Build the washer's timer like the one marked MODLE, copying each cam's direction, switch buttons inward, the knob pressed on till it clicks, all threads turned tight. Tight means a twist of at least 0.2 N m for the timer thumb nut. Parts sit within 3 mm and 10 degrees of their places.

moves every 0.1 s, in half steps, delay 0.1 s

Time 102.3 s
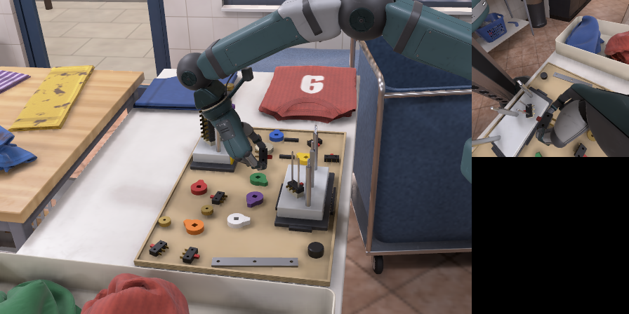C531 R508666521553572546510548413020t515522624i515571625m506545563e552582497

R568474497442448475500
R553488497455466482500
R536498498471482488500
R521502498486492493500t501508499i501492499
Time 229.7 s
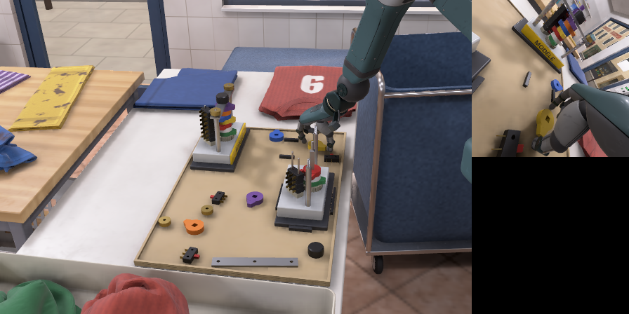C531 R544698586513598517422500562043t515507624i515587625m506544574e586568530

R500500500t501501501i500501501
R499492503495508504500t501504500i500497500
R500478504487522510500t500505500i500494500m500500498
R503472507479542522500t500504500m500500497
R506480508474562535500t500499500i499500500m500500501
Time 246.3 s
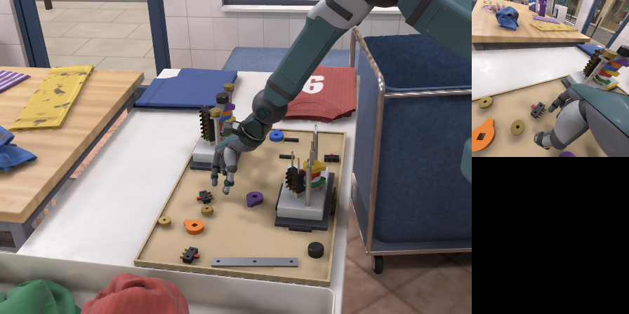C531 R482691530474589463455523587030t515516624i515578625m506544574e562570503

R501534497
R501532497
R500516500
R500506500
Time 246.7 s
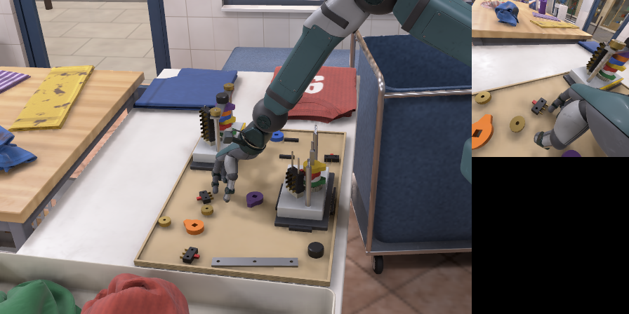C531 R482696530474589463455523586030t515516624i515578625m506544574e560573503

R500504500
R490502498500498500500
R481500495
R477500492500498500500
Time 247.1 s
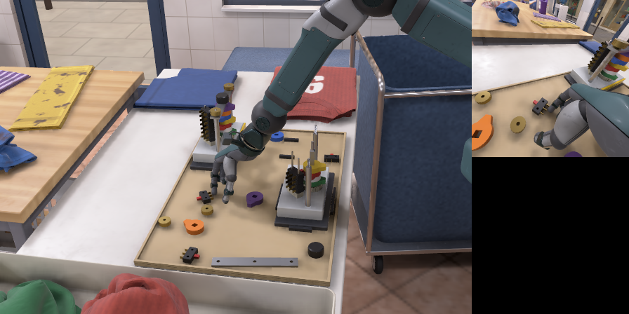C531 R481697530474589463455523586030t515516624i515578625m506544574e559574503

R480500493500498500500
R487500495
R495496498
R500480500501500502500
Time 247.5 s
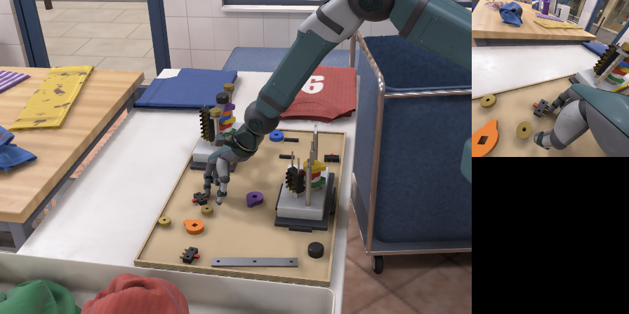C531 R477697529474589462454523586030t515516624i515578625m506544574e558576503

R499466503502500506500
R485472506509500520500
R472488510514500533500
R469498509515500535500
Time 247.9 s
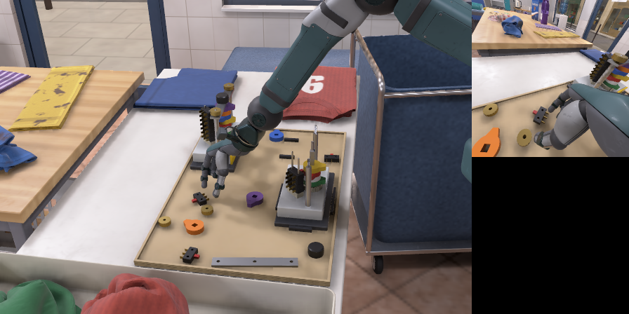C531 R475691530466588466452515586030t515516624i515578625m506544574e559573502

R476500506511500526500
R484500504506500515500
R493500503503500507500
hold
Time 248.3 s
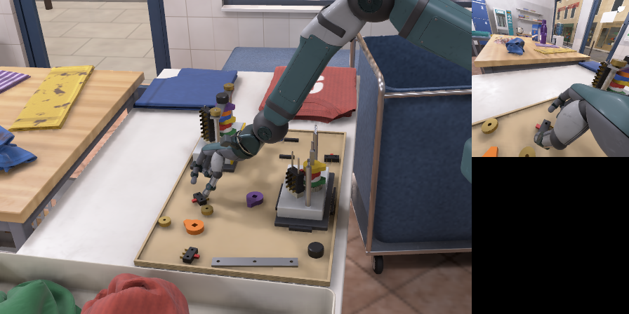C531 R470691531452583472450501587030t515516624i515578625m506544574e558576502

R500500500
hold
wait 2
R500516500
R500530500
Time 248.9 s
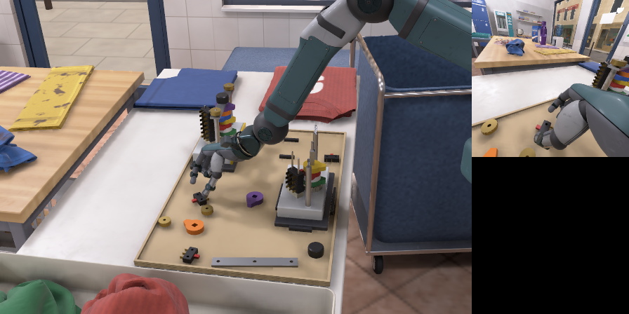C531 R470691532452583472451500587030t515516624i515578625m506544574e557577503

R500536500
R502530499
R502518499
R500508500
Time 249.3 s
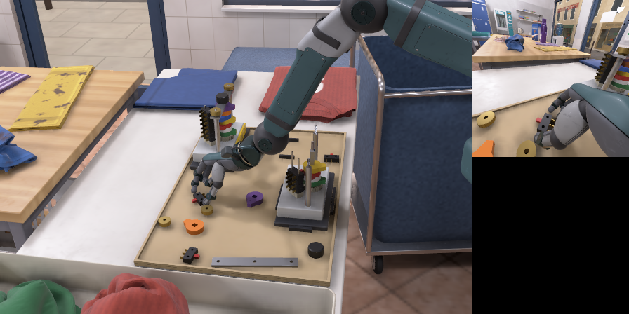C531 R470698531452583472450500587030t515516624i515578625m506544574e555581503

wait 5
R499504503
hold
hold
Rt500506500i500495500
hold
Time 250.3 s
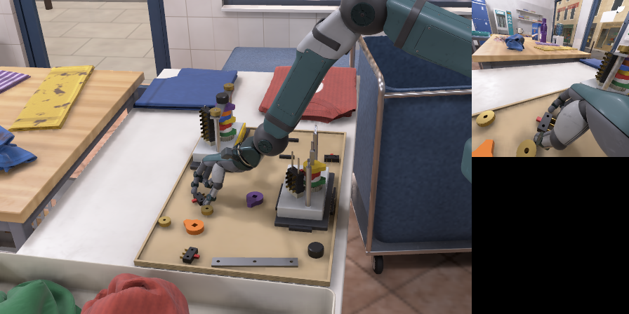C531 R470698531452583472450500587030t515515624i515578625m506544574e555582504

hold
R500504504i500496500
Rt500505500i500496501
Ri500496500
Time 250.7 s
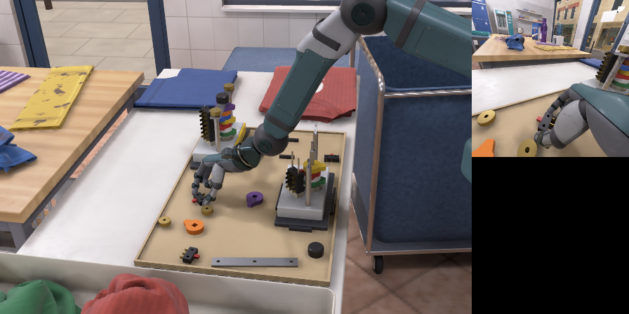C531 R470698531452583472450501587025t516518625i515572625m506543574e555582503

Rt499505500i500495500
Rt499502499i500498499
Rt499506499i500494499m500500499
Rt500510498i501490498m500500497
Rt500512498i501489498
Rm500500497
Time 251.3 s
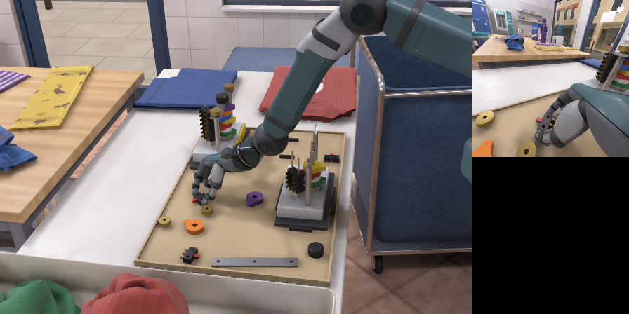C531 R470698532452583472451500587021t516520624i515569625m506544572e555582504

R502500499m500500497
R504486498505494491500t500511498m500500497
R506466498512484482500t500509498i501491498m500500497
R515444494521464463500t500508499i501492499m500500497
R526436489528446447500t500505499i501495499m500500497
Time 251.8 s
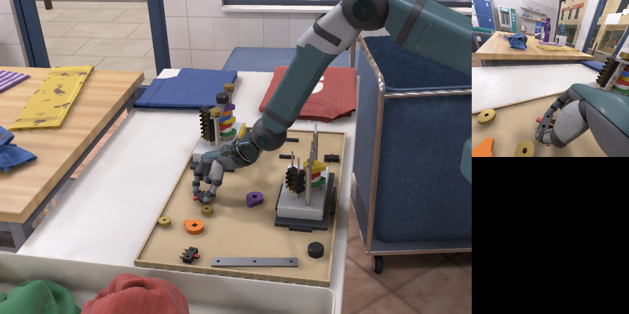C531 R470696532458587473446500584020t516521624i515569625m506544568e556579503

R531438487528432438500m500501498
R537446484525422435500t500507499i500493498
R537454484521414437500t500508499m500501499
R537462484514410440500t501509498i501491498m500500498
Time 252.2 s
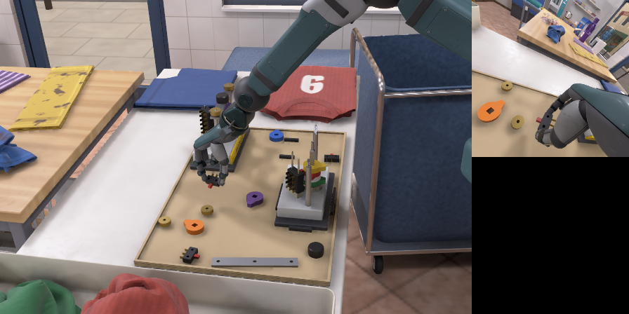C531 R479684529507598484417515553021t515521624i515569625m506544565e561569500

R538468482506410443500t501510498m500500498
R540470481500408448500t501511498i502489498
R541472483494406450500
R543474484486404452500
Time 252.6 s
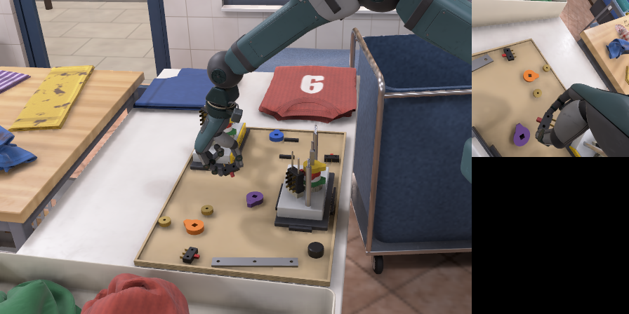C531 R488676527548587509413548497021t516521624i515569625m506545564e559571499

R547474482478404453500
R549474483471406456500
R554472484463408459500
R557472485458410461500
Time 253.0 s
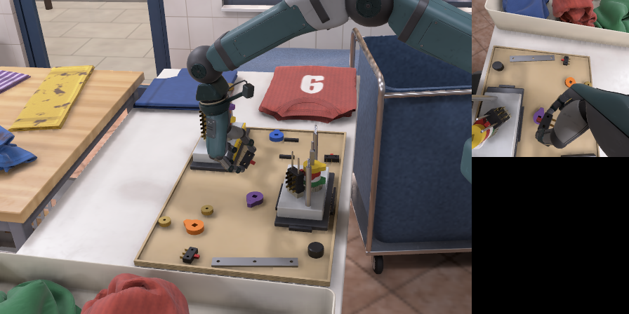C531 R498670525558573537455566440021t516521624i515569625m506545563e555577498

R560472488450414465500
R564470488442418466500
R571470487437426468500
R571472487436438473500
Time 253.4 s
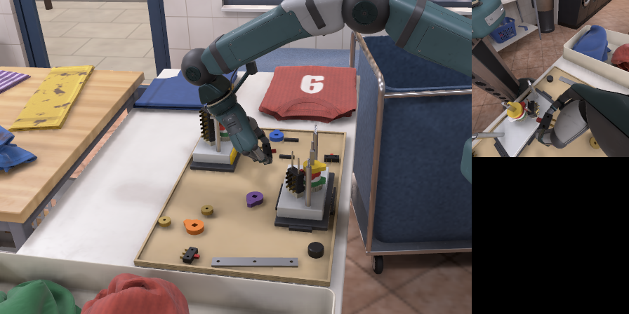C531 R510664522549575545518542411021t516521624i515569625m506545563e554579497

R559486490450456480500
R543498495464472487500
R525504498479486492500
R513502499491494495500t501507499i501493498m500501499
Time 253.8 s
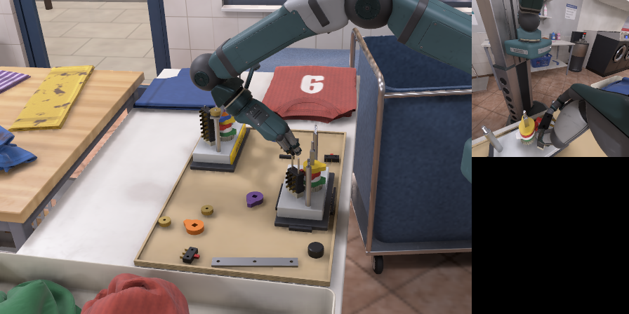C531 R522661520546582533552505415021t516521624i515569625m506545563e555577498

Rt500505500i500495499m500500501
R502500499499500498500m500500502
Rm500499503
Ri501495499
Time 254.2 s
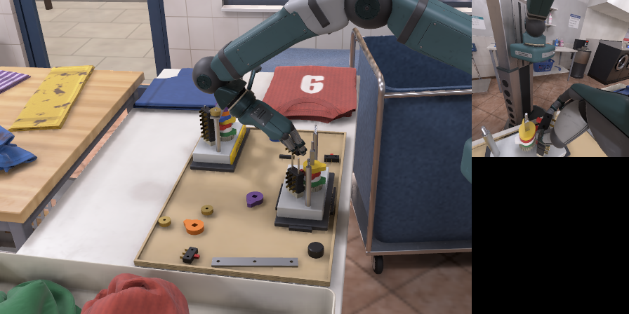C531 R524661519547583531554500416022t516520625i515569625m506545564e555578499

hold
hold
R501508497498498501500
R501516497496496500500
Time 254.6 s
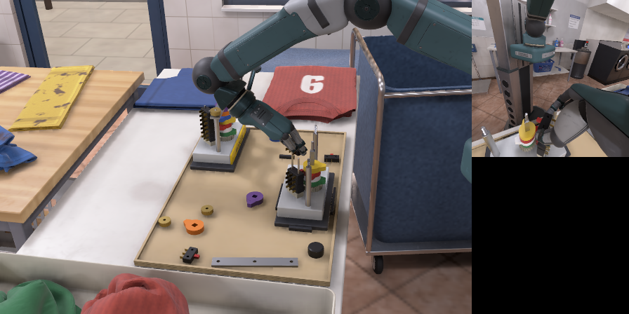C531 R524661519547583530554500416021t515520625i515570625m506544566e555578499

R501524497
R500530500
R502532499
R502532499m500500501
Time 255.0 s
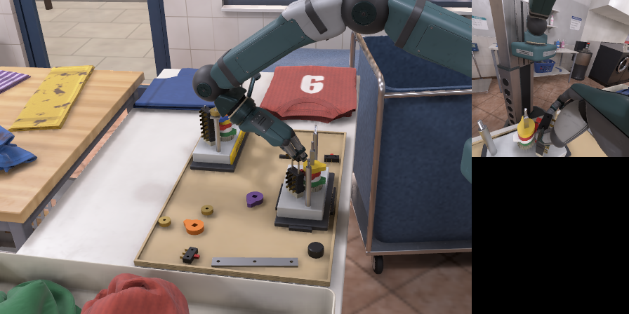C531 R524666519547583530556498417021t516520625i515569625m506544566e554581499

R500532500
R500532500t500508498
R502520499t500506499i500496500
hold
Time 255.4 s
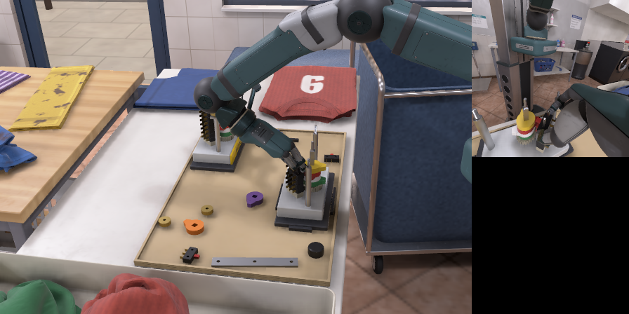C531 R524673519547583530556498417021t516520625i515569625m506544567e552585499

R502500499
Rt501507499i501495499
Rt501506499i501496499m500500499
Rt500502500i500499500m500500499
Rt500499500i500501500m500500501
Rt500497500i500504500m500500501
R500500500t500495500i500506500
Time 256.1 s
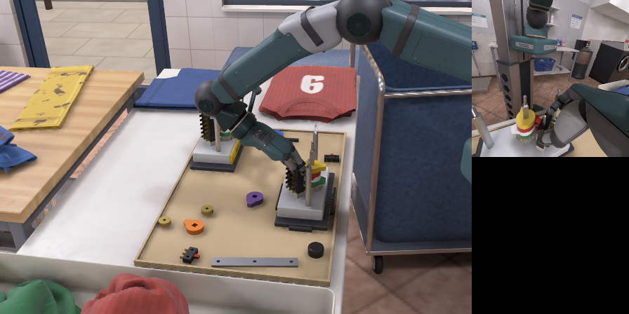C531 R524673519547583530556498417023t516519625i515570626m506544566e552585499

Rt500493500i500509500m500500503
Rt500497500i500506500m500499505
Rt500501500m500500505
Ri500504500m500500504
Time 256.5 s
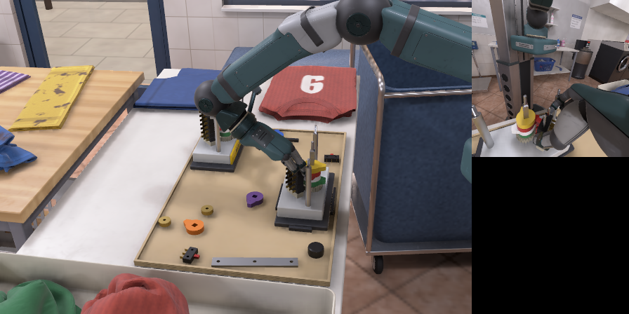C531 R524674519547583530556498417031t516513625i515575626m506544569e552585499

Rm500500503
hold
Ri500504500
R501494497i500505500
R501468497
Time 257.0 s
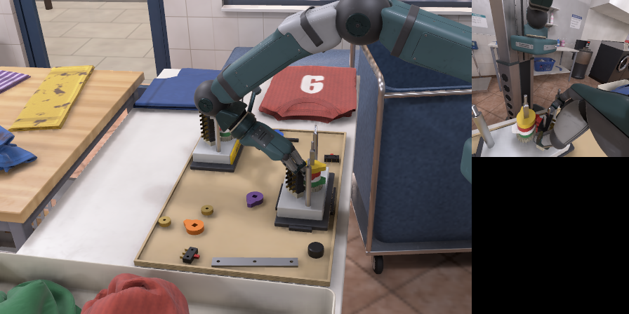C531 R524674519547583530556498417029t516516625i515576626m506543574e552585500

R504438500503504501500
R514414518520520507500i500505499
R525406537540542511500t499500500i500501500
R538422560554564514500i500498500
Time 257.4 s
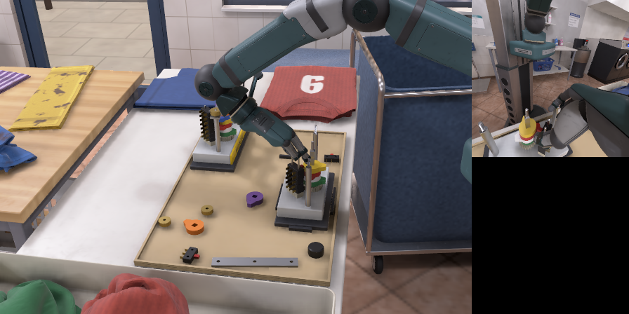C531 R525663520547582532551504414031t516516625i515580625m506543574e556577499

R546446572559580516500i500497500
R545470576559588516500
R543486575555592518500
R539500572551594518500
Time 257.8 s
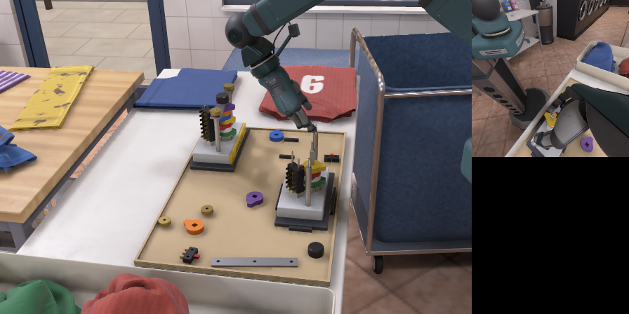C531 R534650535557574536499544410030t515516625i515578625m506543574e570560504

R539508571547594519500
R538520569544596521500
R538532564540598522500
R536544559537598526500
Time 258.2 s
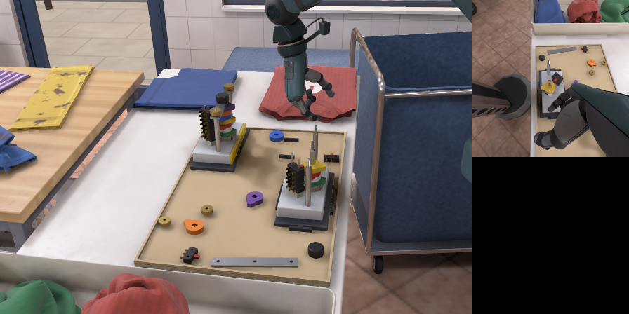C531 R543652549567572517441566452030t515516625i515578625m506543574e583552508

R533556553534598529500
R530568546531598532500
R530580540528596536500
R526594530525592539500
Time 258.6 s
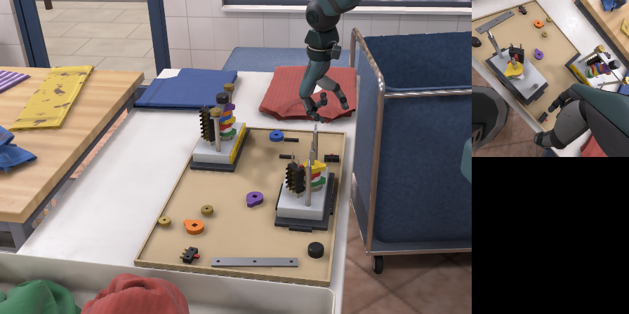C531 R550663560554583491419555521030t515516625i515578625m506543574e592548511

R522602521522584541500
R515588511515562535500
R510566504510538524500
R504540500505520513500
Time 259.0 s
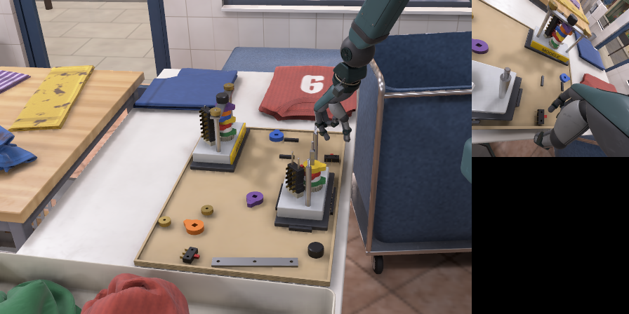C531 R553683564521596481436528572030t515516625i515578625m506543574e593551517

R502520499502508506500
hold
R500502500500500500500
R500500500
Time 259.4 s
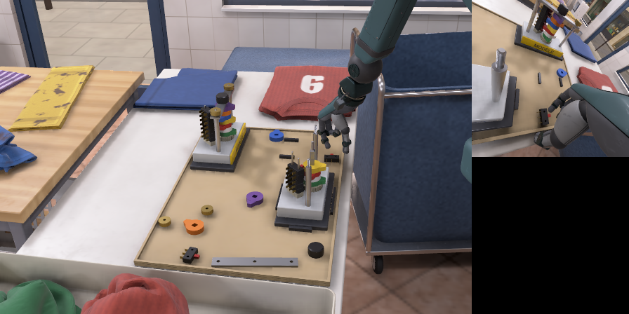C531 R554688565514597482442523578030t515516625i515578625m506543574e592554519

hold
hold
R501518497
R503534497
R501532497
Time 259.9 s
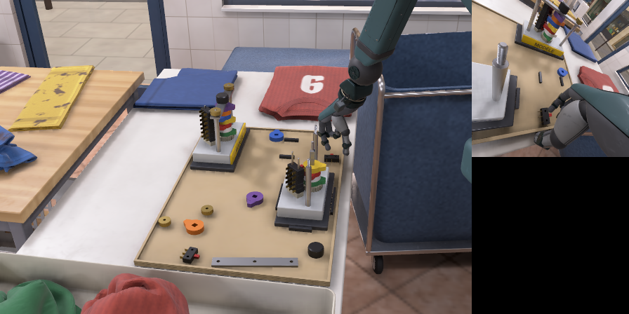C531 R554691564513597482442523578030t515516625i515578625m506543574e591554520

R500518500
hold
R501504497
hold
hold
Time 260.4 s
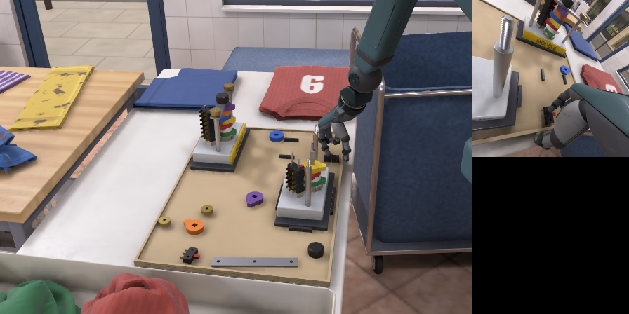C531 R554694564513598482442522578030t515516625i515577625m506543574e590557522

R489504511i500501501
R479504522
R470502528500498500500
R472502525
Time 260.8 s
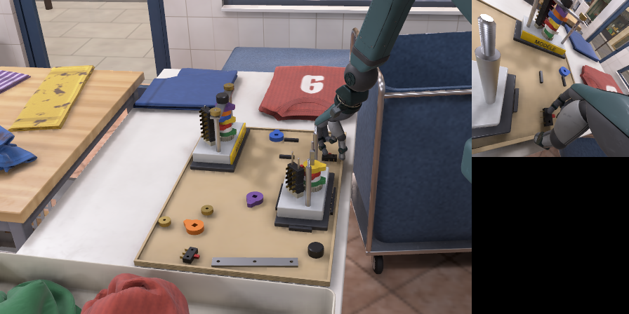C531 R551694567513597482442522578028t515516625i515574625m506543574e589558523

R481502517i500506501
R492500508
R497492503503496501500i500507501
R495486504507492501500
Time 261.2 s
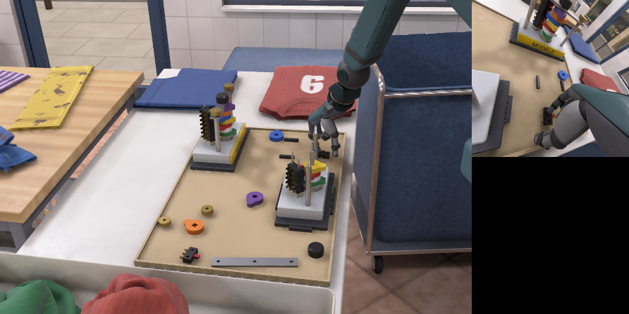C531 R548694570513598483441522578029t515516625i515577626m506543574e588560524

R491484508519482505500i500502500
R489488511531474506500i500498499
R491494508531476506500i500497499
R492498508524482505500
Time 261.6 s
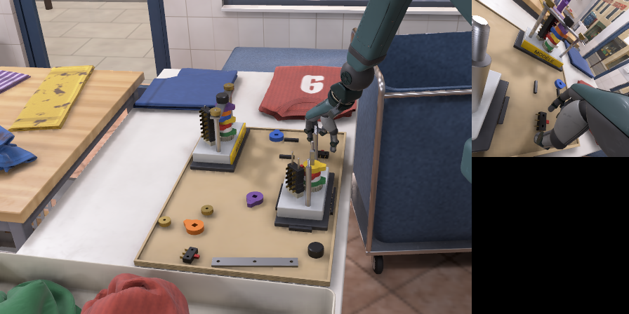C531 R546691573511599500430508571030t515516625i515579626m506543574e588558522

R496500506514490503500
R499500503507494501500
hold
hold
